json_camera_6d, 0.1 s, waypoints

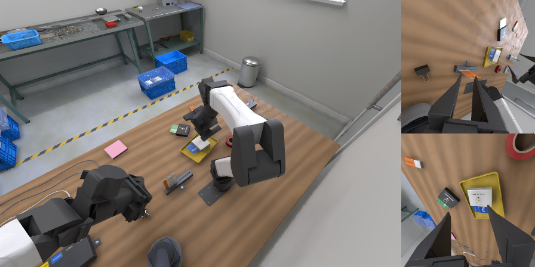R 19 -32 726, -32 47 82, 64 75 -18, 75. L -199 155 534, 35 9 93, 54 -84 -12, 26. Camera 1442, 0 -65 -76
{"right": {"position": [0.019, -0.032, 0.726], "rotation": [0.699, -0.467, 0.541, 0.640, 0.747, -0.182], "gripper": 0.075}, "left": {"position": [-0.199, 0.155, 0.534], "rotation": [-0.769, -0.541, 0.339, 0.535, -0.836, -0.119], "gripper": 0.026}}

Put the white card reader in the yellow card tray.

{"done": true}
